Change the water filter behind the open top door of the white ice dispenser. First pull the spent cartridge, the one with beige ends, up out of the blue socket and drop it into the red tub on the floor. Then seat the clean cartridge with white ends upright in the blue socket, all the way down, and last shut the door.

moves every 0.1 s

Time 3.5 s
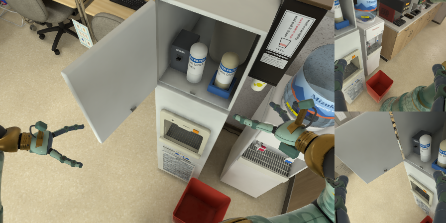C560 R547603311450539577586525544083t500451596i500549597e593643267 L455634305591540510516489402083t500550596i500451597e405657253

R500499498t500501500i500499500 L500499498
R500501500497500505500t500503501i500497501
R500503503493501514500t500514504i500478505
R500506506487502524500t500503500i500497500
R499509509481503533500t500514503i500478503
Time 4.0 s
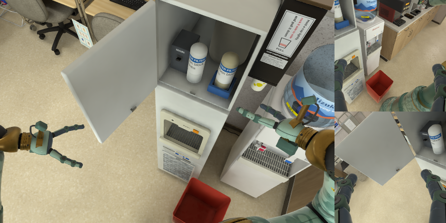C560 R547605313441535573576553536069t500458599i500538600e591647267 L455634305591540510516489402083t500550596i500451597e405657253

R499511511476503539500t500529498i500457491
R500512512474503543500t500503500i500496500
R500513513473504543500t500512498i500482495e488522489
R499513513472503543500t500484497i500526498e488520489 L499500498
R499513513472502543500t500484497i500526497
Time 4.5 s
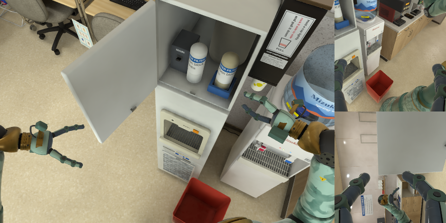C560 R547612321424513564510599491042t500470598i500522599e585659262 L455634305591540510516489402083t500550596i500451597e405657253

R499513513472501542500
R499513513471500542500
R499513514471500543500
R499514514472499543500
R499514514472499542500t500499500
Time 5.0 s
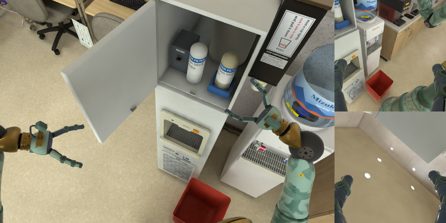C560 R546619330425484564440558445078t500455597i500544597e576669257 L455634305591540510516489402083t500550596i500451597e405657253

R499515514472498543500
R499516514473497544500
R499516515474497544500
R499516515475496544500
R499518515476496545500
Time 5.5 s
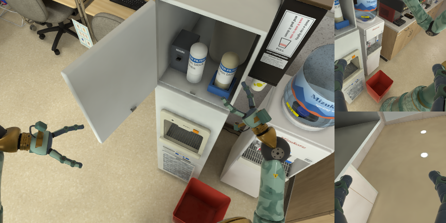C560 R546628339445461574433467433079t500455597i500544597e566676253 L455634305591540510516489402083t500550596i500451597e405657253

R499519515477497546500
R498519516478497546500
R498520517479497546500
R499521517480499547500
R500522517482501548500
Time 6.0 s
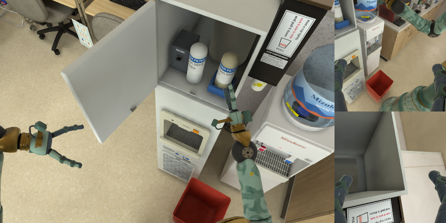C560 R546640349479459589496409458079t500455597i500544597e565677251 L455634305591540510516489402083t500550596i500451597e405657253

R500523517483502549500
R499524518484504549500e490504515
R499525518485507548500e479508518
R500525518486509548500
R500523518487512548500
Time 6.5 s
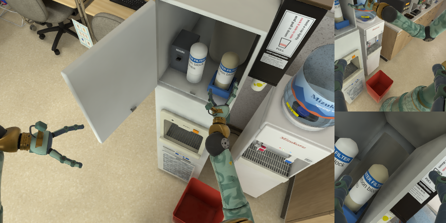C560 R547654360519485597572435476079t500455597i500544597e556680259 L455634305591540510516489402083t500550596i500451597e405657252

R500522519487515548500e450508527
R499520518488516545500e450502529
R498518515489517541500e450497530
R497514511491515533500e458493527
R496509508493511524500e470491521
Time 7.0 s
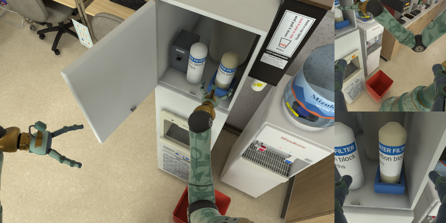C560 R545665369541528587591493459079t500455597i500544597e530681274 L454634305591540510516489402083t500550596i500451597e405657252

R498505504495507515500e482493514
hold
hold
hold
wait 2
L501499499
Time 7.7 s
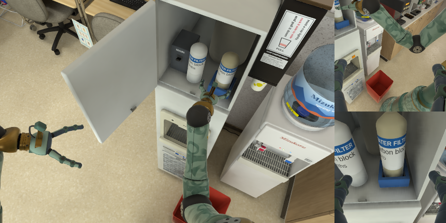C560 R545666370542534584589500455079t500455597i500544597e526680277 L454634305591540510516489402083t500550596i500451597e405657252

R502499498
hold
R502499498
hold
hold
R504499504
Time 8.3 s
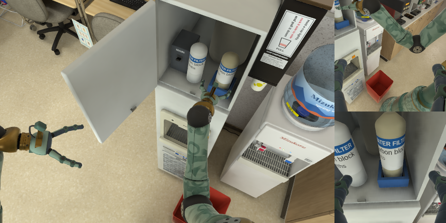C560 R545666369542534584589500455079t500455597i500544597e526680277 L454634305591540510516489402083t500550596i500451597e405657252

R508500511
R512501519
R516501527
R520502533
R521502535500500501500
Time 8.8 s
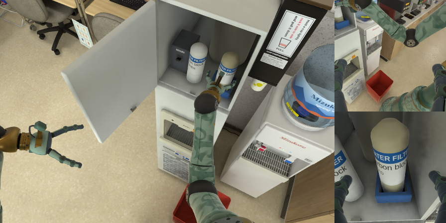C560 R552667382542534584589499455079t500455597i500544597e530675287 L454634305591540510516489402083t500550596i500451597e405657252

R518502530
R514501523
R511500519
R509499516
R507499512
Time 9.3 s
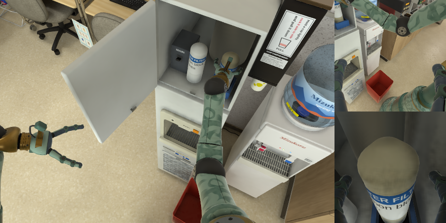C560 R559668395542535584589500455079t500455597i500544597e534666298 L455634305591540510516489402083t500550596i500451597e405657252

R505499507
R502499503
hold
hold
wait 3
R500499497
